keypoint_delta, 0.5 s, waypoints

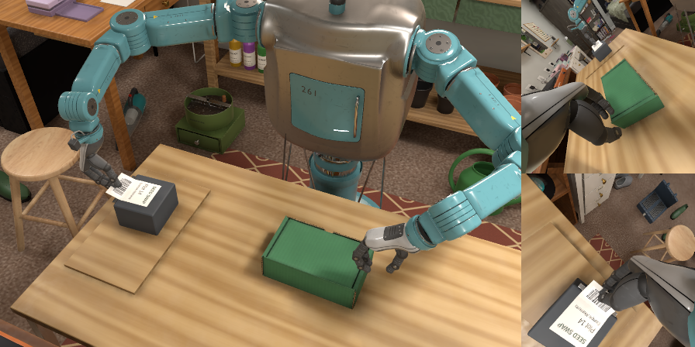R -385 915 949, 63 74 -23, -70 67 25, 0, tips 16 40 123, 21 51 125, 5 51 124. L 221 881 661, 0 100 0, 96 0 -27, 28, tips 15 -25 124, 21 -68 125, 4 -69 125. Base. Camera 1728, -2 68 73, 100 2 0

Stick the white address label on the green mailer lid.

R499425501498502500498502500t503525488i498485493m500493496 L500500500495500501504500499t500500500i500500500m500500500 B500500500
